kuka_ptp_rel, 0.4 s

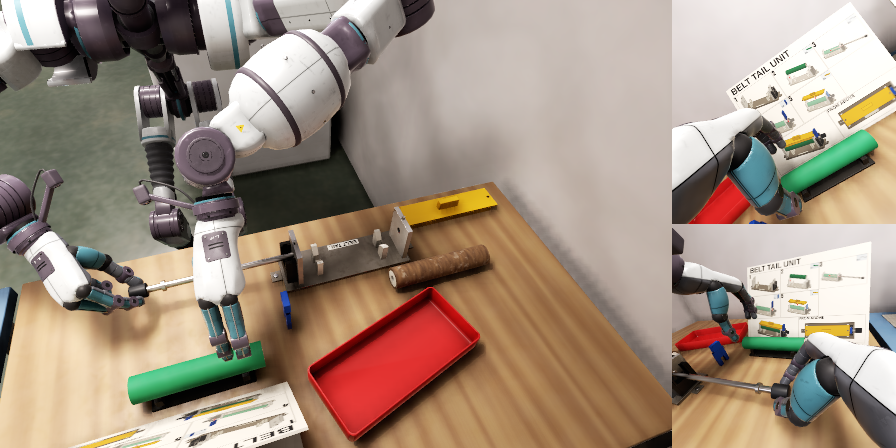R joints 100 56 -67 123 59 -49 79, 704 -54 63, -4 64 -76, 100 6 0, 9, tips 22 37 153, 24 77 155, 9 55 80. L joints -27 142 60 109 57 -60 87, 839 111 124, 18 1 -98, -98 -5 -18, 82, tips 21 -7 153, 29 -109 155, 5 -109 155. Torso joints 289. Base. Camera 1180 176 717, -63 19 -75, 25 97 3

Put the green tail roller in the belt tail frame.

R: PTP_REL {A1 0.02, A2 -0.03, A3 0.00, A4 0.07, A5 -0.09, A6 -0.08, A7 0.09}
R: GRIP(0.0)
L: PTP_REL {A1 -9.06, A2 4.19, A3 8.19, A4 -2.69, A5 -5.82, A6 -6.00, A7 1.68}
L: GRIP(82.0)
